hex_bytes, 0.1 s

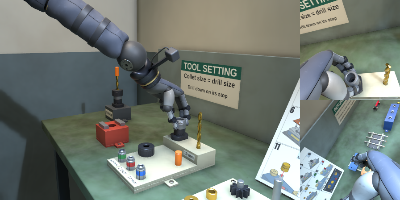R 296 -50 95, 32 66 68, 67 35 -65, 96, tips 15 -12 123, 21 106 124, 4 106 125, -13 107 122, -28 104 102. L 81 223 648, 26 95 -20, -61 0 -79, 23, tips 15 -27 124, 25 -64 125, 6 -65 125, -10 -41 57, -21 -41 52. Camera 1169, 0 24 97, 100 -1 0

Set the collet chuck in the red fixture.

8008008008008008000008008008008008008008008008008008008008008008008207FC7AA800800800EBB8008008008008008008008008008008008007FC7F47F6
